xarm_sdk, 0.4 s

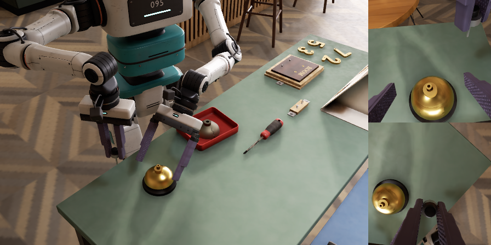R 510 -333 987, 0 0 -100, -68 -73 -1, 25. L 556 -233 920, 28 -65 -71, -92 -38 -1, 120. Base. Camera 1235 -550 1677, -67 40 -63, 52 85 -1
right.set_servo_cartesian([510.4, -333.1, 987.1, -179.6, -0.1, -42.9])
right.set_gripper_position(166)
left.set_servo_cartesian([555.8, -232.9, 919.7, -179.2, -44.9, -68.0])
left.set_gripper_position(798)
base.move(0.0, 0.0, 0.0)

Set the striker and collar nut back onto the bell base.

right.set_servo_cartesian([517.2, -317.8, 988.1, -179.6, -0.1, -42.9])
right.set_gripper_position(0)
left.set_servo_cartesian([555.2, -229.8, 921.7, -179.2, -44.8, -68.0])
